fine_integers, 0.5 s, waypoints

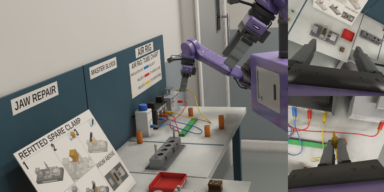R 312 -571 151, 23 -4 -97, -21 -98 -1, 12. L 428 417 455, 56 -25 -79, -31 -95 9, 94. Base. Camera 844 1545 653, -15 -96 -23, -98 18 -8
31206,-57081,15096,30888,-3326,3612,1241,42824,41729,45456,27848,-3979,9237,9400,0,0,0

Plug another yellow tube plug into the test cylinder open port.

28683,-62395,7949,29477,-8216,3357,0,42852,41761,45433,27854,-3975,9240,9400,-2,0,2
